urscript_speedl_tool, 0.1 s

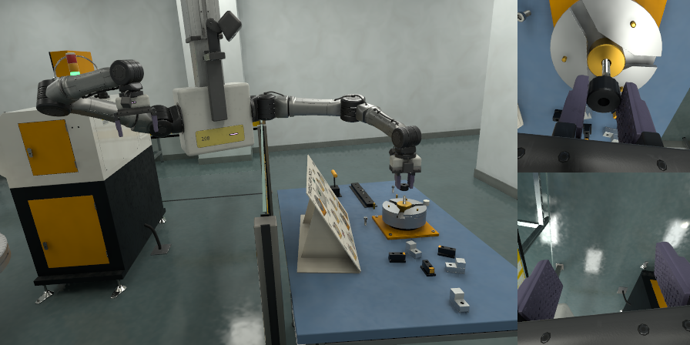R -392 165 1069, 0 100 0, -94 0 -35, 94. L 486 458 1175, 0 100 0, 99 0 -14, 31. Base. Camera 628, -3 30 95, 100 9 0

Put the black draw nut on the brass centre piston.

speedl(in_tool([0.000, 0.000, 0.000, 0.00, 0.00, 0.00]), a=5) # right
rq_move(0) # right
speedl(in_tool([-0.011, 0.010, 0.012, 0.00, 0.00, 0.00]), a=5) # left
rq_move(255) # left
set_base([0.000, 0.000, 0.00])
